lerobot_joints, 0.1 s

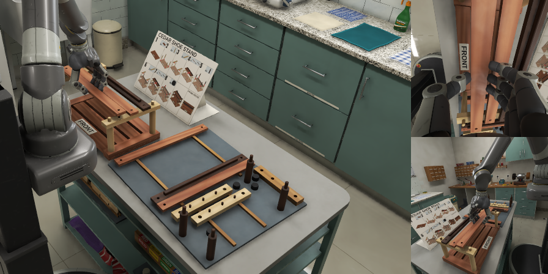R joints -60 34 -9 106 -15 41 46, 423 423 211, 16 0 -99, 99 0 16, 33, tips 0 -29 175, 30 27 177, 0 27 177, -30 27 178. Torso joints 873. Base. Camera -329 -988 1131, 57 57 -59, 74 -67 8
{"j1.pos": -60.0, "j2.pos": 33.9, "j3.pos": -8.7, "j4.pos": 106.2, "j5.pos": -14.8, "j6.pos": 40.7, "j7.pos": 45.8, "grip.pos": 21, "thumb_x.pos": 0.0, "thumb_y.pos": -29.1, "thumb_z.pos": 175.2, "index_x.pos": 30.3, "index_y.pos": 26.8, "index_z.pos": 177.5, "middle_x.pos": 0.0, "middle_y.pos": 26.7, "middle_z.pos": 177.5, "ring_x.pos": -30.3, "ring_y.pos": 26.6, "ring_z.pos": 177.7, "t1.pos": 873.3, "forward.pos": 0.0, "left.pos": 0.0, "turn_left.pos": 0.0}

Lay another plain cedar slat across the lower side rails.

{"j1.pos": -59.5, "j2.pos": 34.2, "j3.pos": -8.4, "j4.pos": 106.1, "j5.pos": -14.6, "j6.pos": 40.8, "j7.pos": 45.4, "grip.pos": 12, "thumb_x.pos": 0.0, "thumb_y.pos": -8.0, "thumb_z.pos": 167.3, "index_x.pos": 30.3, "index_y.pos": 16.6, "index_z.pos": 174.2, "middle_x.pos": 0.0, "middle_y.pos": 16.5, "middle_z.pos": 174.3, "ring_x.pos": -30.3, "ring_y.pos": 16.3, "ring_z.pos": 174.4, "t1.pos": 873.3, "forward.pos": 0.1, "left.pos": 0.0, "turn_left.pos": 0.0}
